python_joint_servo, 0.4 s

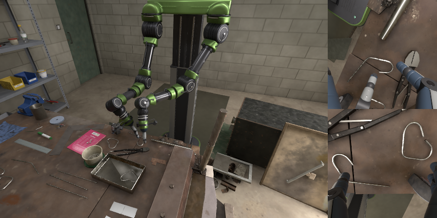R joints 6 22 74 34 -103 80, 598 -223 892, 2 -9 -100, 18 -98 9, 126, tips 0 -75 146, 12 93 136, -12 92 136. L joints -37 31 60 -31 -76 -112, 582 -102 892, -10 -6 -99, 89 45 -12, 123, tips 0 37 146, 12 -104 128, -12 -102 129. Torso joints 721. Camera 1288 271 1628, -79 -27 -55, -32 95 0
right.servo_j([0.097, 0.383, 1.286, 0.600, -1.799, 1.393])
right.gripper.move(0.126)
right.move_thumb(0.000, -0.075, 0.146)
right.move_index(0.012, 0.093, 0.136)
right.move_middle(-0.012, 0.092, 0.136)
left.servo_j([-0.645, 0.538, 1.043, -0.533, -1.326, -1.958])
left.gripper.move(0.123)
left.move_thumb(0.000, 0.037, 0.146)
left.move_index(0.012, -0.104, 0.128)
left.move_middle(-0.012, -0.102, 0.129)
torso.move(0.721)

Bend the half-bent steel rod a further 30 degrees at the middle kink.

right.move_index(0.012, 0.100, 0.131)
right.move_middle(-0.012, 0.100, 0.131)
left.gripper.move(0.000)
left.move_thumb(0.000, -0.040, 0.130)
left.move_index(0.012, -0.016, 0.157)
left.move_middle(-0.012, -0.017, 0.157)
